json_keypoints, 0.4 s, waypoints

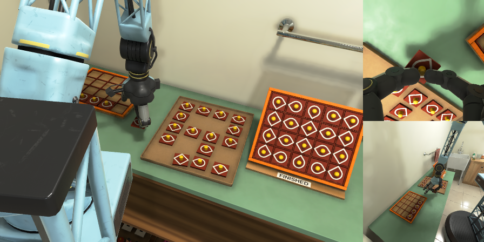R 549 -60 66, 6 3 -100, 91 41 7, 6, tips 0 -18 158, 30 114 165, 0 11 160, -30 112 167. Camera -283 -245 772, 76 4 -64, 9 -100 4
{"arm": {"points": [541.5, -63.8, 185.8, 537.2, -65.5, 65.2, 560.6, -55.0, 67.0], "thumb": [0.0, -17.6, 157.8], "index": [30.3, 114.3, 165.2], "middle": [0.0, 11.4, 160.0], "ring": [-30.3, 111.7, 167.0]}}

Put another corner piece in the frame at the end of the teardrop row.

{"arm": {"points": [624.0, 9.1, 181.4, 622.9, 8.9, 61.0, 641.7, 15.4, 62.4], "thumb": [0.0, -16.4, 156.9], "index": [30.3, 109.9, 167.7], "middle": [0.0, 8.5, 158.7], "ring": [-30.3, 110.8, 168.0]}}
